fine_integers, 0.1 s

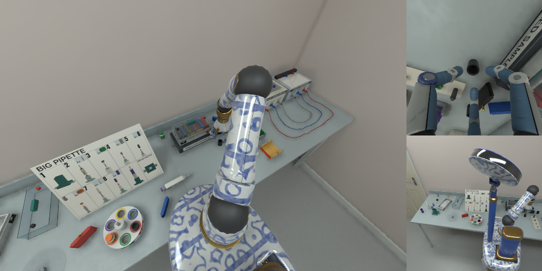R 437 -270 868, 0 -1 -100, 100 -5 0, 50, tips 0 -33 146, 28 16 146, -29 17 146. Base. Camera 5 112 1597, 53 -32 -78, -52 -86 0
43665,-27029,86847,22690,21629,-86,4974,0,-3267,14628,2847,1633,14646,-2871,1653,14620,0,0,0

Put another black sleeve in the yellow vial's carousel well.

43427,-26960,85056,22684,21631,-84,4120,0,-2880,14627,2489,1437,14647,-2480,1457,14620,-5,-7,1
